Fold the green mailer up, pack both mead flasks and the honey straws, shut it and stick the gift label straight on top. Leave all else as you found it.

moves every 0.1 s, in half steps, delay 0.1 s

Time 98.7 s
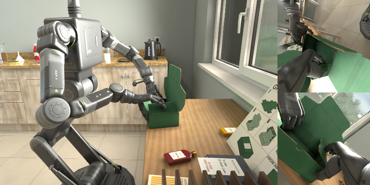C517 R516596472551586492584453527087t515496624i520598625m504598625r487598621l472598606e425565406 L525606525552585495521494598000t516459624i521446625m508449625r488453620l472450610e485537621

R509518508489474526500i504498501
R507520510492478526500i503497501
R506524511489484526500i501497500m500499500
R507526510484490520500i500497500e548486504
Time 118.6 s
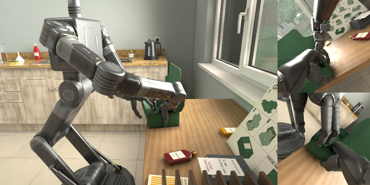C517 R528610467500600500481500598012t515540623i521567625m504567625r488564621l472589609e471538412 L505595466538592495408539509052t515486624i521420626m505419625r488420621l472418609e474572549

Rm500499500
Ri500499500 Lm500510502
hold
Rt500502500
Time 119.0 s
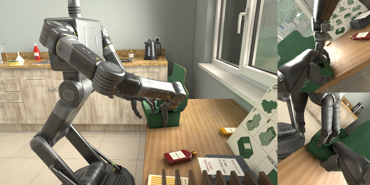C517 R528610467500600500481500598012t516540623i521567625m504566625r488564621l473587610e471538412 L505595466538592495408539509052t515486624i521420626m504419625r488420621l472418609e474572549

Lm500510502
Rt501513495i500495499m500498499 L503532506
Rt503527487i500487497m500494498r500498499l500502499 L504528501503502511500
Rt506537477i499481493m500490496r500496499 L506524500m500510502
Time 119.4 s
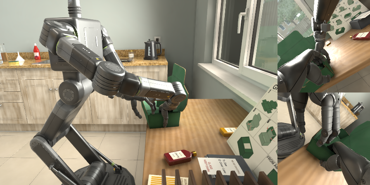C517 R528610467500600500481500598009t515541623i521566625m504565624r488563621l473587610e471538412 L505595466538592495408539509052t515486624i521420626m504419625r488420621l472418609e474572549

Rr500496499 L506520500
Rt505532480i499482494 L503518503
Ri500483494r500496499l499503499 L502516504
L502514504m501507501
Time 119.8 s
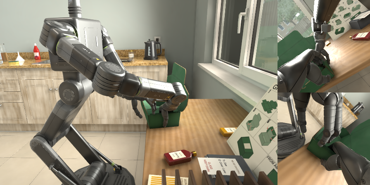C517 R528611467500600500481500598003t515545622i519564624m504563624r487562621l473585610e471538412 L506594466537593495408537510050t515486624i521420626m503422626r488420621l472418609e475572548

L500512503m501506500
L500512503m502505500
Lm502504500
Lm502503500
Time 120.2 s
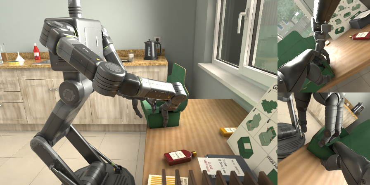C517 R528611467500600500480500598003t515545622i520564625m504563624r487562621l473585610e471538412 L506594466536593496407536510050t515486624i521420626m504423626r488420621l472418609e475571548

hold
Lm501502499
L499510501
Lm501501500
hold
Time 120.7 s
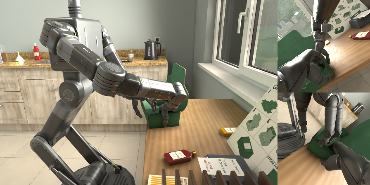C517 R528611467500600500480500598003t515545622i520564625m504563624r487562621l473585610e471538412 L506595466535594496407535510050t515486624i521420626m504422625r488420621l472418609e475571548

hold
Rt504525486i500487496m501494498 L499512501m500501501
Rt503518491i501491497m501496499r501497499l500504499 L499514501
Rt502513494i501494498m500498499r501498500l500505499 L499516504m500500501
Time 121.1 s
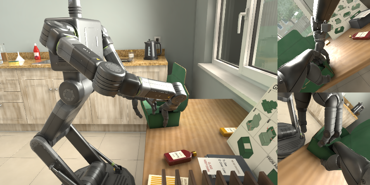C517 R528611467500600500480500598004t515545622i520564625m504563624r487562621l473585610e471538412 L506595466535593496407536510051t515486624i521420626m504421625r488420621l472418609e475571548

Rt501510496i500496499m500499500 L500520503
Rt501508497i500497500r500499500 L500522503
Rt501507498i500498500m500499500r500498499 L500524503
Rt501506498i500499500 L502526504
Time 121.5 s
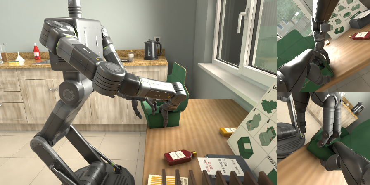C517 R528611467500600500481500598006t515543623i521564625m504564624r488562621l473588610e471538412 L505595466536593495407537510052t515486624i521420626m504420624r488420621l472418609e474572548

L502528504m501502503
Rr500499500 L502530504
L503532506m500502504
Rt501506498 Lm500503504
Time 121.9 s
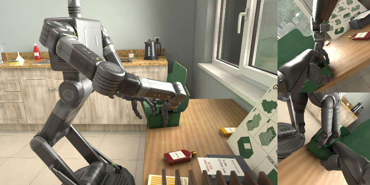C517 R528611467500600500481500598006t515543623i521564625m504564624r488562621l473588610e471538412 L505595465537593495408538510052t515486624i521420626m505418624r488420621l472418609e474572548

Lm499504504
hold
Lm499505504
hold
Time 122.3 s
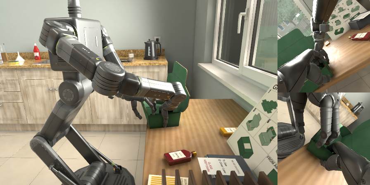C517 R528610467500600500481500598007t515542623i521564625m504563624r488562621l473588610e471538412 L505595465538592494408538510052t515486624i521420626m504418624r488420621l472418609e474572548

Rl500502499 L505532510m499505504
L506534511m499506504
L507536513m499506503
L509538514
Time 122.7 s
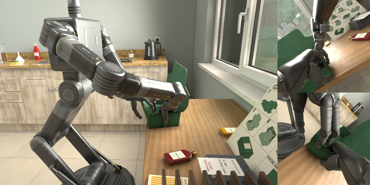C517 R528610467500600500481500598007t515542623i521564625m504563624r488562621l473587610e471538412 L505595465538592494408539510052t515486624i521420626m504419625r488420621l472418609e474572548

L509540517m500506503
Rt502506498i500499500 L509542514
L507542513
hold
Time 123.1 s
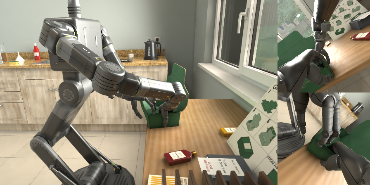C517 R528610467500600500481500598007t515542623i521564625m504563624r488562621l473586610e471538413 L505595466539592494409539510051t515486624i521420626m504420625r488420621l472418609e474572550

L507542510
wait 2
L507542510
Rt503517493i500495499m500498500 Lm500504504
Rt505530484i500487496m500494498r500497499l499502499
Rt507537477i499483494m500491497r500495498
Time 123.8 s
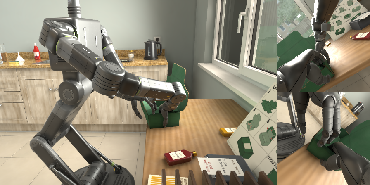C517 R528610467500600500481501598004t515544623i521564625m504563624r488562621l473586610e472538413 L506595466539592494409540510051t515486624i521420626m504420625r488420621l472418609e474572550

Ri499483493m500491496
Ri499482493m501490496r500494498 L507544510
Lm501503504
hold
R502502504
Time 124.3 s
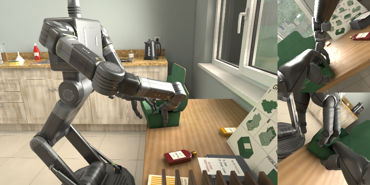C517 R528611467500600500481500598003t515545623i520563625m504563624r487562621l473585610e472538413 L506595466539592494409540510051t515486624i521420626m504420625r488420621l472418609e474572550

R502504504 L507546510
hold
R502506504 Lm500502505
R502508504 L506548508
hold
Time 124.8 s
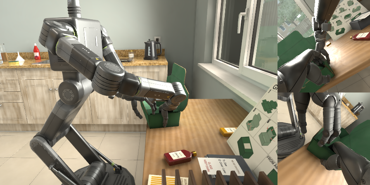C517 R528611467501600500481500598003t515545623i520563625m504563624r487561621l473585610e471538413 L506595466540592494409540510051t515486624i521420626m504420625r488420621l472418609e474572550

hold
Lm499503505
hold
R502508504
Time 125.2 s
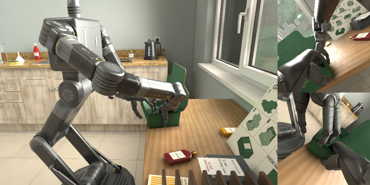C517 R528611467501600500481500598003t515545623i520563625m504563624r487561621l473585610e471538413 L505595466540591494409540510052t515486624i521420626m504420625r488420621l472418609e474572550

hold
hold
R502504504 L506532506t500494500i500506500m501507502r500505500l500506500e503498503
R502500504 L504518501t500489500i500511500m501512501r500511500l500511500e507496496
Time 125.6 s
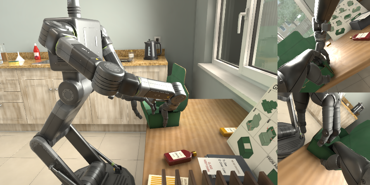C517 R528611467501600500481500598003t515545623i520563625m504563624r487561621l473585610e472538413 L505595466540592494409540510052t515486624i521420626m503419625r488420621l472418609e474572550

L504506498t500494500i500503500m501503500r500506500l500505500e510494495
R502500504 L503496500t501481496i500509498m501508499r500505500l500504500e513492495
L499480501t503467489i500517495m501513497r500503500l500503500e513490495
L500462506500504506500t504460483i499523493m501516496l500503500e516490501
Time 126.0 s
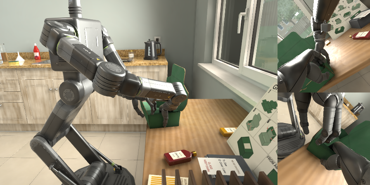C517 R528611467500600500480500598003t516546622i520564625m505563624r487561621l473585610e471538412 L506594466535594496407535510019t516465621i521434624m504428624r488429621l472427609e477570548

L507452534502512504500t503472486i499518494m500513497e526490536
L515458569502522507500t498524508i500490503m499498502e538490582
L522466596502532507500e543484623
L524474605503538508500m500493503e541474643
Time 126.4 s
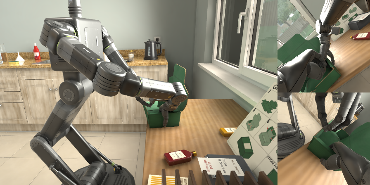C517 R528611467500600500480500598003t516546622i520564625m505563624r487561621l473585610e472538413 L507586475531595493408532521004t516457619i520439623m504436623r488431621l473428609e482569556

L523480601504540507500e532460646
L521484591506538506500i500499501e526448641
L519490576507538501500
L517498560510538498500
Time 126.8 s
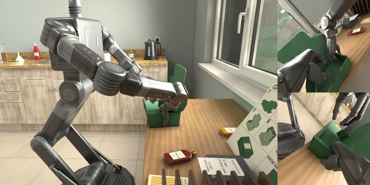C517 R528611467500600500480500598003t516546622i520564625m505563624r487561621l473586610e471538413 L512582496524596489418527550029t515475624i521432625m504431625r488431621l473428609e489558591

Rt505534478m500490495r501494498 L517502546513538495500
L517506541513538493500
L515508536513538493500
L514508535513536493500
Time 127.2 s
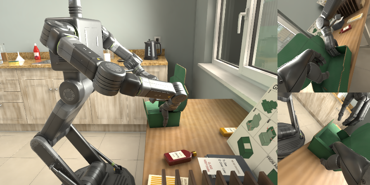C517 R528611467500600500480500598003t516546622i520564625m504563624r488561621l473586610e471538413 L515583504526596490433525570029t515475624i521432626m504431625r488431621l473428609e490550604

L514508532513536493500
L514508532513536493500
L512508531514536491500
L512508531514536491500
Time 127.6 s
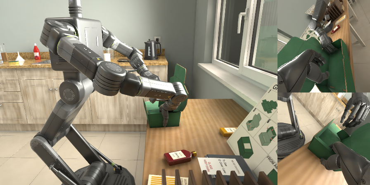C517 R528611467500600500480500598003t516546622i520564625m504563624r488560621l473586610e471538413 L518585512529595493458519589029t515475624i521432626m504431625r488431621l473428609e490537616

L514508532513536493500
L514508532513536493500e508444524
L514508532513536493500
L514508529514538491500
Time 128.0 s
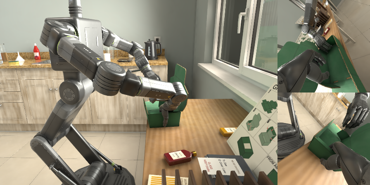C517 R528611468500600500480500598003t516546622i520564625m504563624r488560621l473586610e471538413 L521587518532594494480513597029t515475624i521432626m504431625r488431621l473428609e491529620

Rt504534478i500482494m500490496 L512508531514538491500
L512508531514536491500
L514508532514536491500
L514508529513534493500
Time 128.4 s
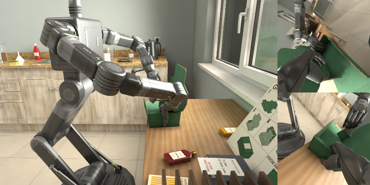C517 R528611468500600500480500598003t516546622i520565625m503563624r488560621l472587610e471538413 L525589525537593494510502599029t515475624i521432626m504431625r488431621l473428609e493516622

L508502518508522497500
L500500506504510498500
hold
hold
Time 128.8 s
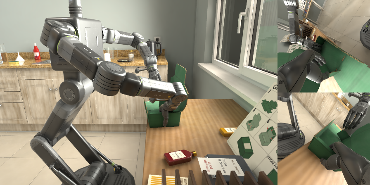C517 R528611468500600500480500598003t516546622i520565625m503563624r488560621l472587610e471538413 L526590528538592494521498598029t515475624i521432626m504431625r488431621l473428609e494513622

hold
hold
hold
Rt503533479r500494497 L496498496
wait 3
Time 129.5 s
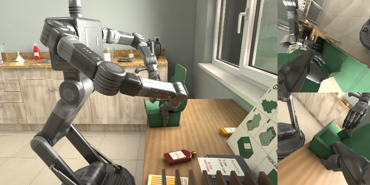C517 R528611468500600500480500598003t516546622i520565625m503563624r487560620l472587610e471538413 L525590527538592494521498598029t515475624i521432626m504431625r488431621l473428609e495513622

Rt503530482i501483495m501491496r501495498 L516522507499510501500
Rt501523487i501488496m501493497r501496499 L534544513499520501500
Rt499516492i501492498m501495498r501497499l500502499 L539556515499518501500
Rt498510496i500495499m500497499r500498499l500503499 L521558506500510500500
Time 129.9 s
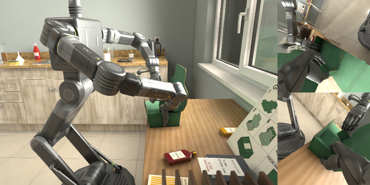C517 R528611468500600500481500598003t516546622i521565625m504563624r488560620l472587610e471538413 L529594529537593491527499596029t515475624i521432626m504431625r488431621l473428609e496513620

Rt497507497i500496499 L506546503
Rt497505498m500498499r500499499
Rt498504498i500497499 L497502500
Rt498502499r500501500
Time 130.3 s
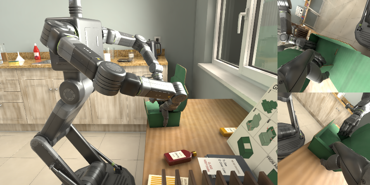C517 R528611468500600500481500598005t515544623i521565625m504563624r488561620l472588610e471538412 L532604530536593489532499595029t515475624i521432626m504431625r488431621l473428609e498517617

Ri500498500m500498500
Rt498501500m500499500 Lt500497500i500504500m500503500r500503500l500503500
Rr500502501 Lt500496500i500506500m500505500r500505500l500505500
Lt500496500i500506500l500505500
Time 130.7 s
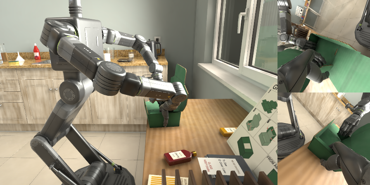C517 R528611468500600500481500598007t515543623i521566626m504563624r488562621l472588609e471538413 L532604530536593489531499595024t515473624i521435626m504434625r488433621l473431609e498517617

Lt500496500i500506500m500505500r500505500l500505500
Rt500502499 Lt500496500i500506500m500505500r500505500l500505500
Li500506500m500505500r500505500l500505500
Lt500497500i500506499m500505500r500505500l500505500
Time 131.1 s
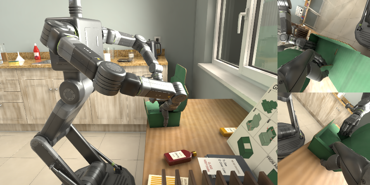C517 R528611468500600500481500598007t514543623i521566626m504563624r488563621l472589609e471538413 L532604530536593489531499595013t515469624i521442626m504440625r488439622l473437609e498517617

Lt500496500i500506499m500505500r500505500l500505500
Li500506500m500505500r500505500l500505500
Lt500496500m500505500r500505500l500505500
Lt500496500m500505500r500505500l500505500
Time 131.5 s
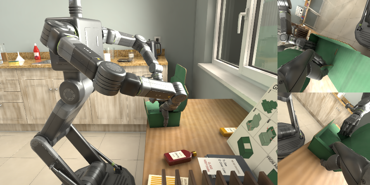C517 R528611468500600500481500598007t515543623i521566626m504563624r488563621l472589609e471538413 L532604530536593489531499595004t515465624i521447626m504445625r488445622l472442609e498517617

Lt500498500l500504500
Rt501502500 Lt501484494i499511496m500503498r500506500l500506500
Lt504469485i498520491m500506496
Lt506460476i498525486m501509493
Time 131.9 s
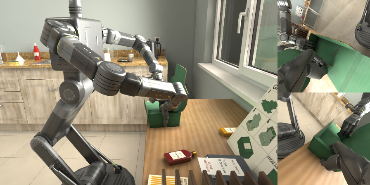C517 R528611468500600500481500598007t515543623i521565626m504563624r488563621l472589609e471538413 L532604530536593489531499595000t516462624i521450626m504449625r488450622l472449609e498517617

L498498496500494500500m501509494r501507496
L498498493500488500500t505461477i497527486m501510495r501508496e511488491
Rt500503499 L497498492503486500500t505462478
L497498492503486500500i497528485
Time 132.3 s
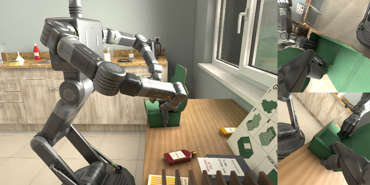C517 R528611468500600500481500598007t515543624i521566626m504563624r488563621l472589609e471538412 L531604529537593492525499597000t516461623i521450626m507450624r487451622l472451609e499515616

L496500493503486500500m498510495
L497500494503486500500
L497500494501486501500
Rt501503499 L497500494501486499500
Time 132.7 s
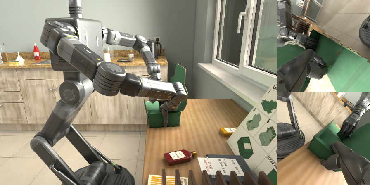C517 R528611468500600500481500598006t515543623i521566626m504564624r488563621l472589609e471538412 L531604527537593497516497599000t516461623i521450626m505450624r487452622l472451609e499518616

L497502497500490494500
L496504499500496492500t505461477i497526486m500509495r502508496
L494506500501500490500
L493506502501500490500
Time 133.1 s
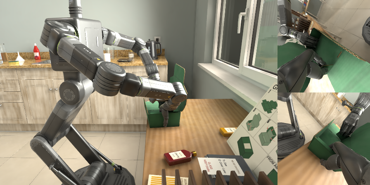C517 R528611468500600500481500598006t515543623i521566626m504564624r488563621l472589609e471538412 L531604527541591498512497599000t516461623i521450626m506450624r486452622l472451609e497522617

L493506502501500490500
L493506502501498490500
L493508502501498490500
L494508503500500492500r503509496
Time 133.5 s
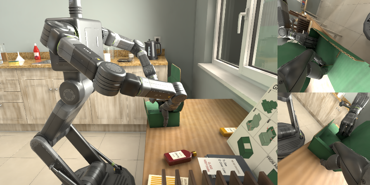C517 R528611468500600500481500598006t515543623i521566626m504564624r488563621l472589609e471538412 L530605527548588499511495599000t516461623i521450626m507450624r486452622l472451609e493527618

L497504503500500494500
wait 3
Rt502513494i499493498m500497499r500499500
Rt504527486i499485495m501493498r500497499l500501500
Rt506537476i499478492m501489496r500495499l500499500
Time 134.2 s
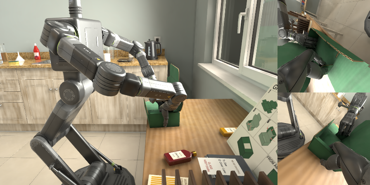C517 R528611467500600500481500598005t515545623i521565626m504563624r488563621l472589609e471538412 L530605527550587499512495599000t516461623i521450626m507450624r487452622l472451609e493528619

hold
Rm500489495 Lt504461477r502510494
Ri500478491r500496499l500499500
Rl500498500
hold
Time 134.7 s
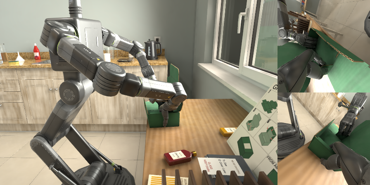C517 R528611467500600500481500598003t516546622i521565625m504563624r487561621l472587610e471538412 L530605526550587499512495599000t516461623i521450626m507450624r486452622l472451609e493528619

hold
Lr504511494
Ri498478492r501496499l500499500
R494498500
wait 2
Rr500495498l500499500
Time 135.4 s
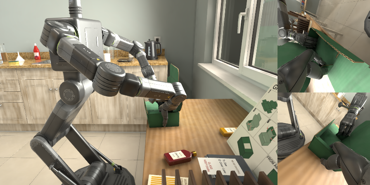C517 R528611467500600500481500598003t516546622i520565625m504563624r488561621l472584610e471538412 L530605527550587499512495599000t516461623i521450626m507450624r487452622l472451609e493528619

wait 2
L497502503t502475489i498517493m499506497r502507496
L497500503t500495499i500503499m500501500r500501499
L499496501t500501500i500499500m500499500r500499500l500499500
L496486499t500501500i500498501m501498500r500498500l500498500
L489450497t500501499i500498500m500498499r500498500l500497500e502472510
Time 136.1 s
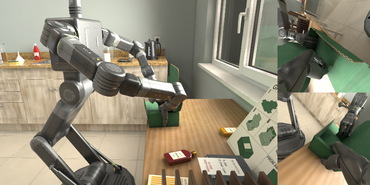C517 R528611468500600500480500598003t516546622i519565625m504563624r487561621l472583610e471538412 L530605527550587499511495599000t516464624i521449626m507450625r486451622l473451609e492528619

L477414495497498500500t500501499i500497500m500497500r500498500l500497500
R497496500 L471412487493488504500t500506499i499489500m500492500r501491500l500491500
L468432478486478509500t499511500i499485500m499486501r500482501l500482500
L471460475482470510500t499516501i500483500m499485501r500481500l499480500
